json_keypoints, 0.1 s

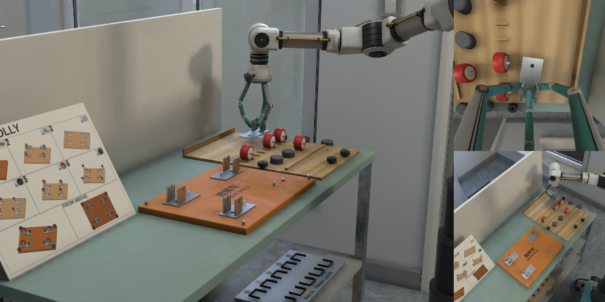R 647 -455 67, 0 0 -100, 72 -69 0, 18, tips 0 -23 199, 17 16 199, 0 0 192. Base. Camera 166 1819 636, 24 -93 -27, -97 -25 0
{"arm": {"points": [647.3, -454.7, 186.9, 633.5, -441.8, 66.9, 660.9, -468.1, 66.9], "thumb": [0.0, -22.8, 198.7], "index": [17.0, 15.6, 198.6], "middle": [-0.4, 0.0, 192.2]}, "base": [0.0, 0.0, 0.000]}

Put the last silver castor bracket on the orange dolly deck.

{"arm": {"points": [630.7, -413.1, 220.8, 622.5, -404.1, 100.9, 639.0, -419.9, 100.8], "thumb": [0.0, -6.9, 194.0], "index": [3.3, -6.8, 191.4], "middle": [-0.2, 0.0, 192.2]}, "base": [0.0, 0.1, 0.000]}
